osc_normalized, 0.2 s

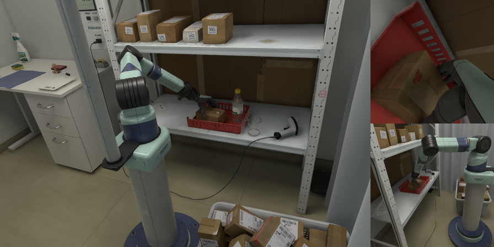R 646 -64 561, -9 -46 -88, 98 -20 0, 96, tips 15 -11 123, 21 107 123, 4 103 126, -13 103 122, -28 98 106. Camera -749 -616 1396, 76 40 -52, 41 -91 -10

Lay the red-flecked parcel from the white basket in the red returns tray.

[0.000, 0.001, -0.039, 0.000, 0.000, 0.000, -0.79, 0.000, 0.000, 0.000, 0.000, 0.000, 0.000, 0.000, 0.000, 0.000, 0.000, 0.000, 0.000, 0.000, 0.000, 0.000]
